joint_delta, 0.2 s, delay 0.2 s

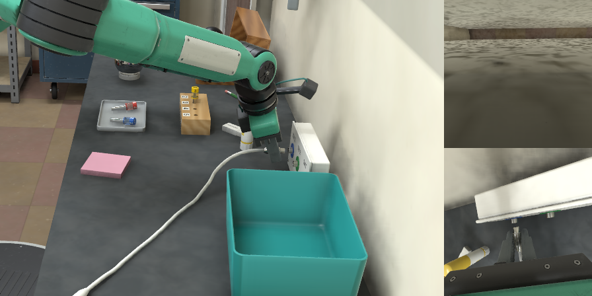R joints 87 41 -109 91 -93 43 -137, 680 -174 851, 28 34 -90, 19 -94 -30, 12. L joints 99 20 -88 74 -84 97 -125, 684 77 1086, 0 0 -100, 0 -100 0, 110. Torso joints 634. Camera 680 -1399 1424, -7 90 -43, 99 11 7

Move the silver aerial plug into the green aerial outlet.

R496522507493518503461488 L500500500501500500501500
